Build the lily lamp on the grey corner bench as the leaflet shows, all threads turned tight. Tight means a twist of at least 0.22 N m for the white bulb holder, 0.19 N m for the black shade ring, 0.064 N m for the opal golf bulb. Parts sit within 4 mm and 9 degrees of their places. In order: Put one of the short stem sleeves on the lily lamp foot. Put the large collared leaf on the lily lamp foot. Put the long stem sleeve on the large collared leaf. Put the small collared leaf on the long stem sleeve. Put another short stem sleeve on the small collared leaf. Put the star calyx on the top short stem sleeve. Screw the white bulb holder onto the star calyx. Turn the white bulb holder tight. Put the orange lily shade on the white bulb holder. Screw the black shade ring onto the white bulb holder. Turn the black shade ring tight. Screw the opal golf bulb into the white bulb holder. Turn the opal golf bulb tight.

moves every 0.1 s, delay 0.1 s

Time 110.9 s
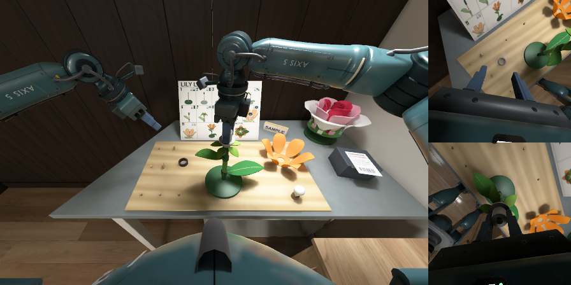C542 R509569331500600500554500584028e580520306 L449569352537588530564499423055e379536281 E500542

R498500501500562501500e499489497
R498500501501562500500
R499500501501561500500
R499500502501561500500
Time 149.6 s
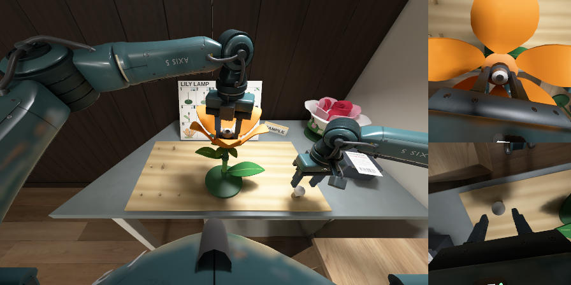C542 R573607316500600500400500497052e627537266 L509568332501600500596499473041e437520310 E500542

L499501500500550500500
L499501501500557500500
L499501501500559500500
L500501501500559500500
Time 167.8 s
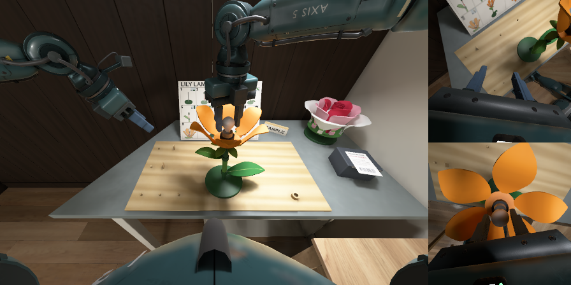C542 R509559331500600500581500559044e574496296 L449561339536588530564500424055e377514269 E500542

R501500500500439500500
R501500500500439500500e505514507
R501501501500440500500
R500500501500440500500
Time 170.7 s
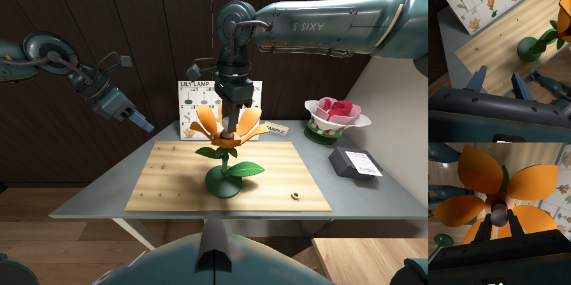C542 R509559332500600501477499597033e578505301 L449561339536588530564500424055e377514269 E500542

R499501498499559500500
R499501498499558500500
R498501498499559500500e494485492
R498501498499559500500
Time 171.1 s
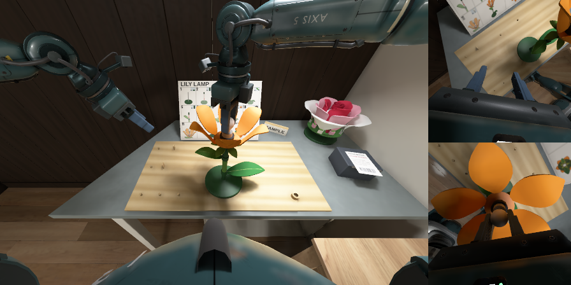C542 R509560331500600501558499581033e576500298 L449561339536588530564500424055e377514269 E500542

R498501498499558501500
R498501499499558501500e492485491
R497501499499559501500
R497501499499556501500
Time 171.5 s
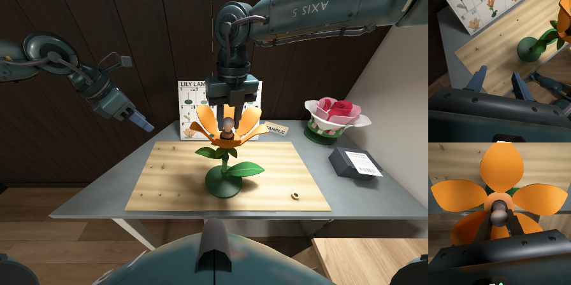C542 R509560331501600501600499510033e573493294 L449561339536588530564500424055e377514269 E500542

R497501499499551501500
R498501499500543501500
R498501499500535501500
R498501499500527501500
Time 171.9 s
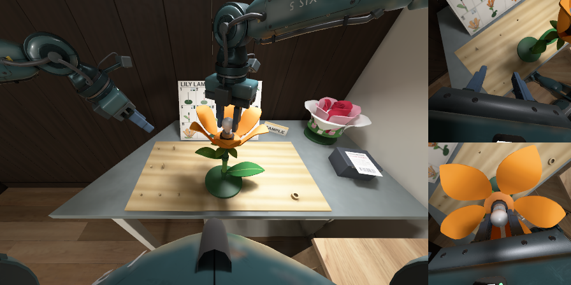C542 R508560331501600500583500444033e569488291 L449561339536588530564500424055e377514269 E500542

R498501499500521501500
R498501499500514501500e495495495
R498501499500509501500
R498501499500505501500
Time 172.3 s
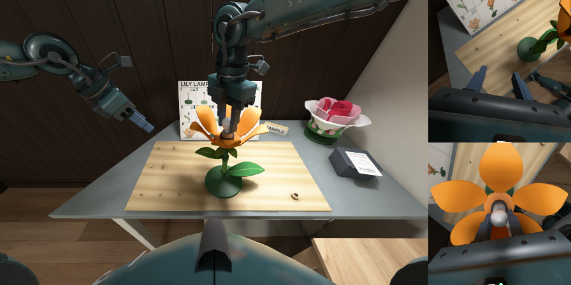C542 R508560331500600500564500424033e567485289 L449561339536588530564500424055e377514269 E500542

R498501499500503501500
hold
hold
hold
R499500500500501500517
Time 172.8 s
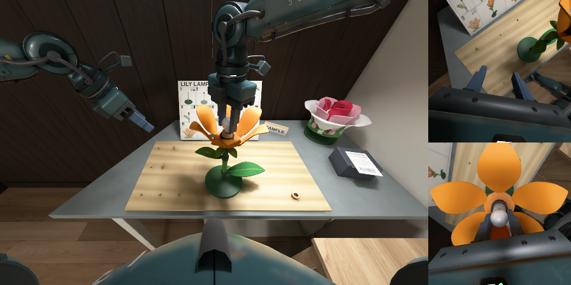C542 R508560331500600500562500422033e566485288 L449561339536588530564500424055e377514269 E500542

hold
hold
hold
hold
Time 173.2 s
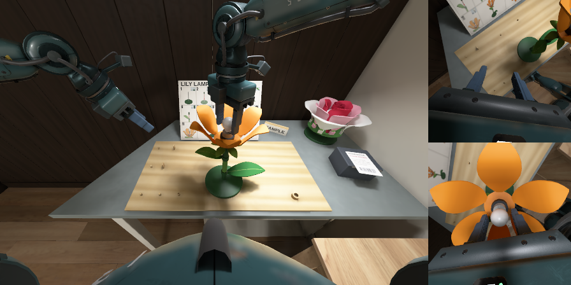C542 R508560331500600500562500421050e566485288 L449561339536588530564500424055e377514269 E500542

hold
hold
R500490500
R502479500500500500505
R511468501501497500500
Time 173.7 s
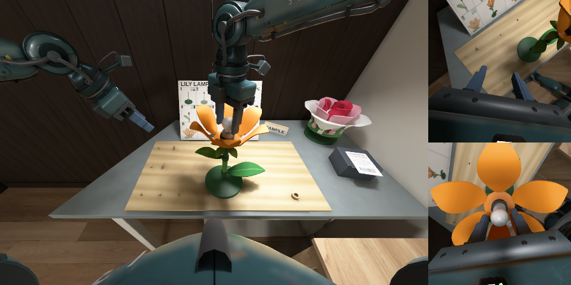C542 R508558331500600500562500421050e566484288 L449561339536588530564500424055e377514269 E500542

R522464502501493499500
R534470503503485497500
R543481504505476495500
R549489506508465494500
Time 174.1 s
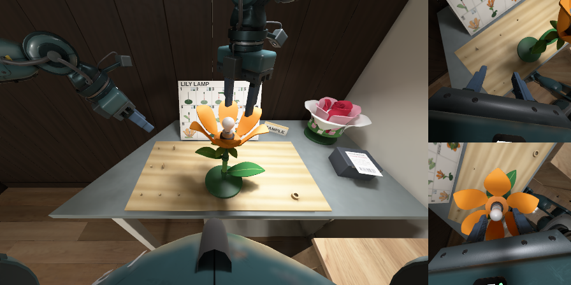C542 R516545332502600503570501429055e573482283 L449561339536588530564500424055e377514269 E500542

R551492508511458494500e547507482
R548498508513454495500e552514480
R544505507513452497500e556523480
R541513507513452499500e558535480
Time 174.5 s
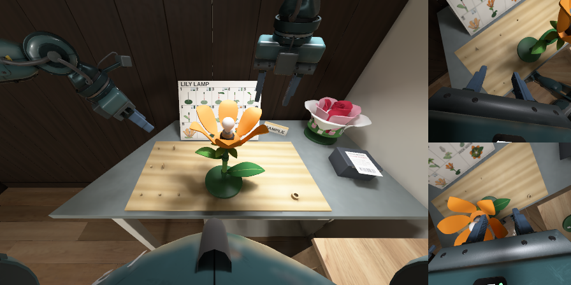C542 R537542335503598519598501478055e593485276 L449561339536588530564500424055e377514269 E500542

R538519507513453502500e557544478
R536524505512455504500
R535527504510459504500
R534528503508467504500
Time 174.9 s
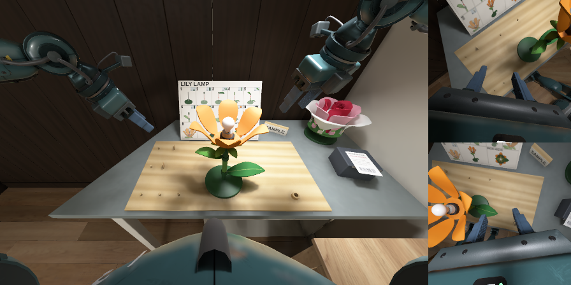C542 R553549337482593533589501545055e616503267 L449561339536588530564500424055e377514269 E500542

R532527502506475504500
R527522501503485503500
R520515501501493501500
R510508501
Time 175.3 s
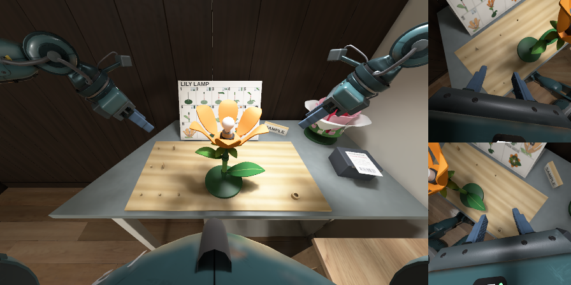C542 R566560338465588531566500575055e627520259 L449561339536588530564500424055e377514269 E500542

hold
hold
hold
hold
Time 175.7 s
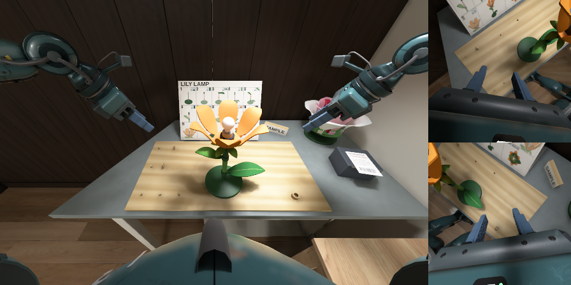C542 R569562339464588530565500576055e628522258 L449561339536588530564500424055e377514269 E500542

hold
hold
hold
hold
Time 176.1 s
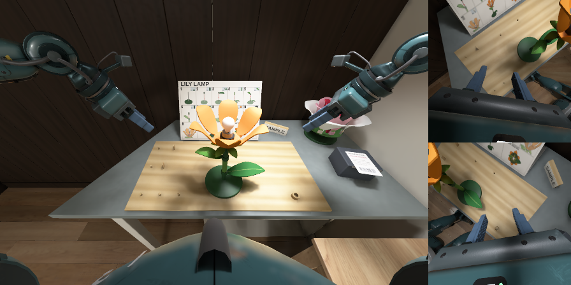C542 R569562339464588530565500576055e628522258 L449561339536588530564500424055e377514269 E500542

hold
